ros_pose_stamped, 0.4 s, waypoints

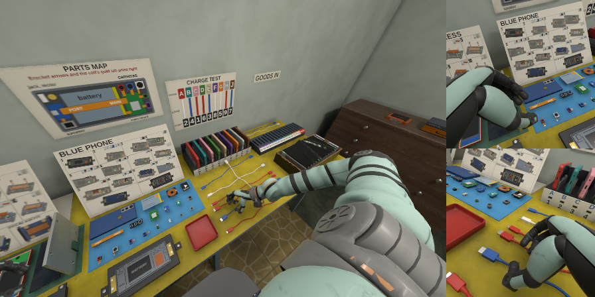R 335 -272 835, -9 56 -82, 99 17 0, 17, tips 13 17 91, 14 58 92, 5 36 62. L 377 282 1017, 2 -57 -82, -100 -3 0, 23, tips 13 -21 105, 18 -57 106, 4 -57 105. Base. Head -33 38. Camera 92 -47 1457, 63 -43 -65, -54 -84 3
right_pose: {position: {x: 0.3348, y: -0.2723, z: 0.8352}, orientation: {x: -0.616, y: -0.729, z: -0.193, w: 0.226}}
right_gripper: {position: 0.0173}
right_thumb: {thumb_x: 0.0135, thumb_y: 0.0174, thumb_z: 0.0906}
right_index: {index_x: 0.0140, index_y: 0.0583, index_z: 0.0917}
right_middle: {middle_x: 0.0052, middle_y: 0.0365, middle_z: 0.0620}
left_pose: {position: {x: 0.3769, y: 0.2823, z: 1.0166}, orientation: {x: 0.686, y: -0.663, z: 0.216, w: 0.209}}
left_gripper: {position: 0.0235}
left_thumb: {thumb_x: 0.0127, thumb_y: -0.0212, thumb_z: 0.1047}
left_index: {index_x: 0.0177, index_y: -0.0571, index_z: 0.1056}
left_middle: {middle_x: 0.0036, middle_y: -0.0575, middle_z: 0.1053}
base: {forward: 0.0000, left: 0.0000, turn_left: 0.000}
head: {pan: -0.576, tilt: 0.663}

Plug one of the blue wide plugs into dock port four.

right_pose: {position: {x: 0.3304, y: -0.2516, z: 0.8202}, orientation: {x: -0.620, y: -0.726, z: -0.199, w: 0.223}}
right_gripper: {position: 0.0125}
right_thumb: {thumb_x: 0.0138, thumb_y: 0.0218, thumb_z: 0.0894}
right_index: {index_x: 0.0142, index_y: 0.0545, index_z: 0.0906}
right_middle: {middle_x: 0.0052, middle_y: 0.0367, middle_z: 0.0619}
left_pose: {position: {x: 0.3765, y: 0.2826, z: 1.0163}, orientation: {x: 0.686, y: -0.664, z: 0.214, w: 0.206}}
left_thumb: {thumb_x: 0.0129, thumb_y: -0.0209, thumb_z: 0.1047}
left_index: {index_x: 0.0176, index_y: -0.0573, index_z: 0.1056}
left_middle: {middle_x: 0.0036, middle_y: -0.0577, middle_z: 0.1054}
base: {forward: 0.0001, left: 0.0003, turn_left: 0.000}
head: {pan: -0.574, tilt: 0.664}
